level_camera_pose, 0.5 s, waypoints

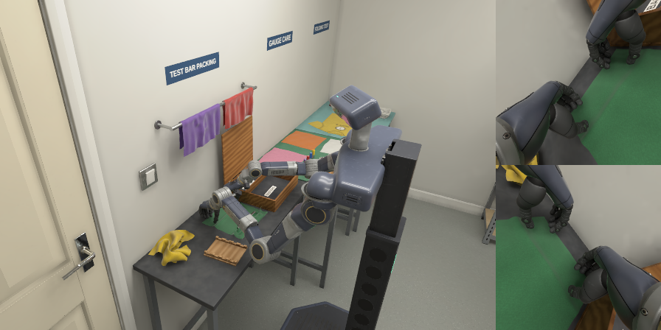R -82 1014 1446, -5 100 1, -99 -5 9, 34, tips 15 22 125, 21 71 126, 4 72 125, -13 72 122, -27 73 110. L -158 1014 1324, -4 100 4, 56 6 -82, 34, tips 15 -22 124, 21 -71 126, 4 -71 125, -13 -72 122, -27 -74 109. Base. Camera 1831, 1 48 88, 100 -1 0
R479754611495600501401495509034t500500500i500500500m500500500r500500500l500500500 L460754581496600504556506418034t500500500i500500500m500500500r500500500l500500500 B500500500

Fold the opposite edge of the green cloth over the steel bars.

R479754611495600501401495510034 L460755581497600504557505418034t500499500
